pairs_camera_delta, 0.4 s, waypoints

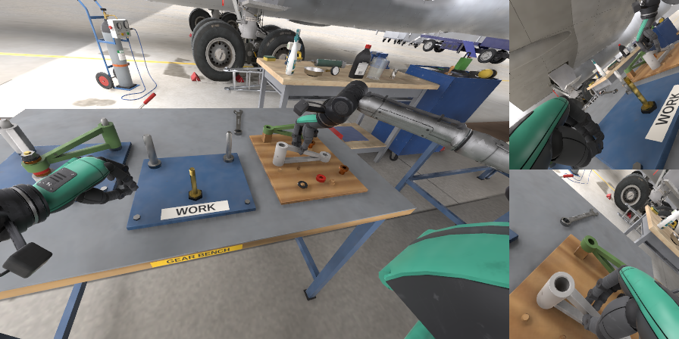R 141 -69 605, -10 76 64, -27 -64 72, 10, tips 15 32 125, 24 57 126, 6 57 125, -10 40 65, -21 39 58. L -266 39 403, 14 28 95, -38 90 -21, 0, tips 15 -41 123, 21 -51 125, 4 -50 125, -12 -51 122, -27 -53 110. Base. Head -31 30. Camera 372, 11 -76 -64

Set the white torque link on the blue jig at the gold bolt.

R: position x=+2 y=-13 z=-11 rotation rx=+0.0 ry=-0.6 rz=+0.6 grip=-10 thumb thumb_x=+3 thumb_y=+25 thumb_z=-9 index index_x=-3 index_y=-13 index_z=-5 middle middle_x=-1 middle_y=-10 middle_z=-5 ring ring_x=+0 ring_y=+0 ring_z=-4 little little_x=+1 little_y=+0 little_z=-4 | L: position x=+0 y=+0 z=+0 thumb thumb_x=+1 thumb_y=-3 thumb_z=-1 index index_x=+0 index_y=+2 index_z=-1 middle middle_x=+0 middle_y=+1 middle_z=+0 ring ring_x=+0 ring_y=+0 ring_z=+0 little little_x=+0 little_y=+0 little_z=+0 | base forward=+0 left=-1 turn_left=+0.0
